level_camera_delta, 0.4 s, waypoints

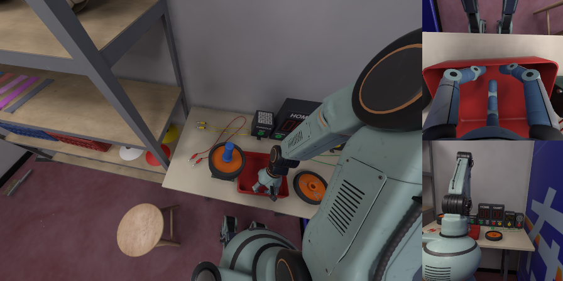R 239 683 148, -4 98 -21, -77 11 63, 29, tips 0 -22 146, 19 11 146, -19 11 147. Base. Camera 1506, 0 86 52, 100 0 0

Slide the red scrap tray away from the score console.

R498496489500500500501t500500500i501500500m499500500 B500500500
